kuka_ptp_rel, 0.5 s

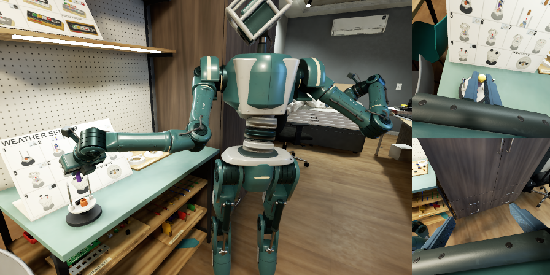R joints -42 41 78 114 113 -89 116, 265 -489 342, 70 48 -53, 66 -72 22, 110. L joints -55 4 110 73 -85 76 -67, -227 657 184, 51 57 -65, 75 -66 1, 13. Torso joints 490. Base. Camera -868 270 504, 95 -5 -31, -5 -100 1

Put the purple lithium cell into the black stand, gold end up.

L: PTP_REL {A1 2.45, A2 0.18, A3 -1.90, A4 -4.21, A5 -0.33, A6 -2.02, A7 -5.18}
L: GRIP(0.0)
